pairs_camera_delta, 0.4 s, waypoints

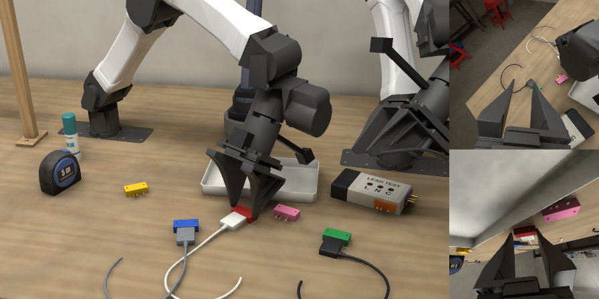R 35 93 970, -38 93 2, 73 31 -61, 45. L 201 -4 839, -63 77 -13, -29 -8 95, 36. Camera 554, -2 -88 -47

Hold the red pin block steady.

R: position x=+0 y=-1 z=+1 rotation rx=+0.5 ry=-0.8 rz=-0.1 grip=-11 | L: position x=+0 y=+0 z=+0 rotation rx=+0.0 ry=+0.0 rz=+0.1
